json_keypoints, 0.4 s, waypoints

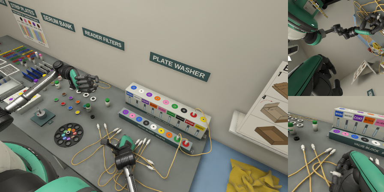R 373 -33 1, -5 49 -87, 100 10 0, 6, tips 18 31 106, 18 62 108, 7 44 73, -10 41 65, -21 39 58. L 464 116 277, 54 -84 10, 84 54 -1, 6, tips 17 -32 106, 18 -62 108, 6 -44 74, -10 -40 66, -21 -39 59. Base. Camera 77 -306 754, 63 32 -70, 51 -86 7
{"right": {"points": [378.7, -92.2, 105.8, 359.9, -34.8, 1.4, 386.1, -32.2, 1.4], "thumb": [17.7, 31.5, 105.9], "index": [17.8, 62.1, 107.9], "middle": [6.6, 43.6, 72.9], "ring": [-9.7, 41.0, 64.6], "little": [-21.0, 38.7, 58.3]}, "left": {"points": [399.0, 216.6, 264.2, 474.7, 123.4, 276.6, 452.9, 109.3, 276.8], "thumb": [17.5, -31.8, 106.1], "index": [17.9, -61.9, 107.6], "middle": [6.3, -43.6, 74.1], "ring": [-9.8, -39.9, 66.3], "little": [-21.5, -38.7, 59.4]}, "base": [0.0, 0.0, 0.000]}

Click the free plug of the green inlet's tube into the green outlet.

{"right": {"points": [379.7, -97.6, 116.7, 360.6, -41.2, 11.7, 386.6, -38.4, 11.8], "thumb": [17.7, 31.3, 106.0], "index": [18.0, 61.5, 107.9], "middle": [6.6, 43.7, 74.1], "ring": [-9.7, 40.0, 65.6], "little": [-20.7, 38.8, 58.3]}, "left": {"points": [399.2, 216.3, 265.9, 474.7, 122.9, 277.1, 453.0, 108.9, 277.1], "thumb": [17.5, -31.7, 106.2], "index": [18.2, -62.0, 107.5], "middle": [5.9, -43.7, 73.2], "ring": [-9.9, -39.5, 66.1], "little": [-21.1, -38.9, 58.7]}, "base": [-0.2, 0.5, 0.000]}
